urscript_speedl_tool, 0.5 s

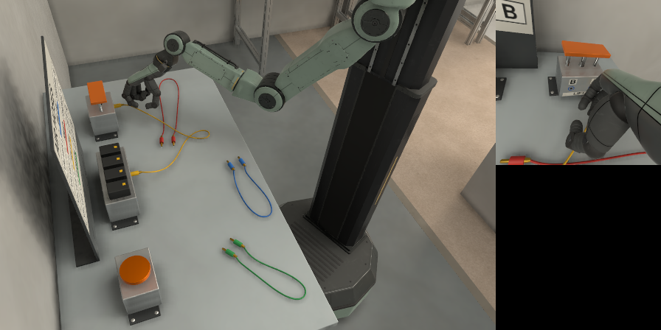R -312 943 1108, -1 94 -34, -97 7 22, 13, tips 22 34 128, 23 79 131, 8 53 89, -14 48 79. Base. Camera 1013, 4 74 67, 100 -5 0

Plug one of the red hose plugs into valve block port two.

speedl(in_tool([0.046, -0.072, 0.043, 0.36, -0.08, -0.89]), a=5)
rq_move(227)
set_thumb([0.000, 0.000, 0.000])
set_index([0.000, 0.000, 0.000])
set_middle([0.000, 0.000, 0.000])
set_ring([0.000, 0.000, 0.000])
set_base([0.000, 0.000, 0.000])
